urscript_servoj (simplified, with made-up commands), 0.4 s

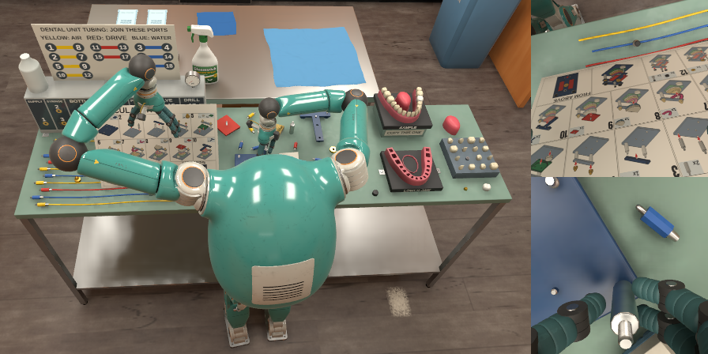R joints 89 44 -70 121 -96 91 -49, 352 -51 48, 0 0 -100, 81 -59 0, 19, tips 0 -19 145, 12 17 146, -12 17 147. L joints 117 105 -66 125 -53 108 122, 290 328 306, -1 0 -100, 35 94 0, 126, tips 0 75 145, 12 -74 147, -12 -74 147. Torso joints 462. Base. Camera -715 210 1387, 57 -15 -81, -17 -98 6
right: servoj([1.5551, 0.7645, -1.2245, 2.1073, -1.6687, 1.5910, -0.8515])
right: rq_move(217)
right: set_thumb([0.000, -0.019, 0.145])
right: set_index([0.012, 0.017, 0.146])
right: set_middle([-0.012, 0.017, 0.147])
left: servoj([2.0504, 1.8376, -1.1480, 2.1732, -0.9264, 1.8872, 2.1307])
left: rq_move(0)
left: set_thumb([0.000, 0.075, 0.145])
left: set_index([0.012, -0.074, 0.147])
left: set_middle([-0.012, -0.074, 0.147])
set_torso([0.462])
set_base([0.000, 0.000, 0.0000])

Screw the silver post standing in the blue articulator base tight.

right: servoj([1.5838, 0.7819, -1.2595, 2.1131, -1.6555, 1.5574, -1.7476])
right: rq_move(216)
right: set_middle([-0.012, 0.017, 0.146])
